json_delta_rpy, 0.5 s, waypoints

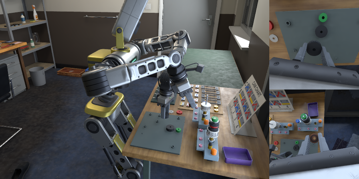R 446 -252 280, 45 12 -88, 26 -96 0, 25. L 306 -54 82, 1 -1 -100, -23 -97 0, 41. Base. Camera 472 -1044 703, -29 86 -43, 95 32 -2

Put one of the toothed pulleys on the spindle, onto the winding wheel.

{"right": {"position": {"x": 0.1, "y": 0.1, "z": 0.0}, "grip": 0.12}, "left": {"position": {"x": 134.1, "y": 62.8, "z": 119.1}, "rotation": {"roll": 0.0, "pitch": 0.1, "yaw": 0.0}, "grip": 0.29}, "base": {"forward": -0.1, "left": 0.0, "turn_left": 0.0}}
